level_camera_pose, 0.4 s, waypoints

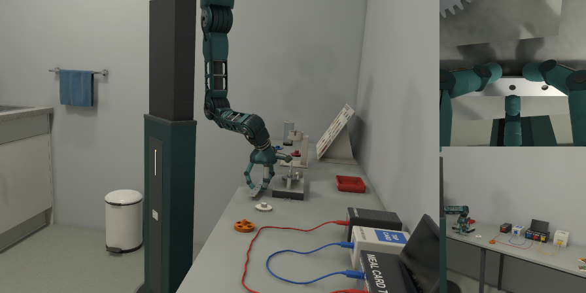R 167 430 1357, -4 100 1, -75 -3 -66, 30, tips 0 -22 151, 18 11 151, -24 14 152. Base. Camera 453, 1 21 98, 100 -4 0
R542608589496600501425497434030t500500500i500500500m500500500 B500500500

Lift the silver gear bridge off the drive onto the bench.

R542606589496600501425497434051t500488502i511506502m495503500
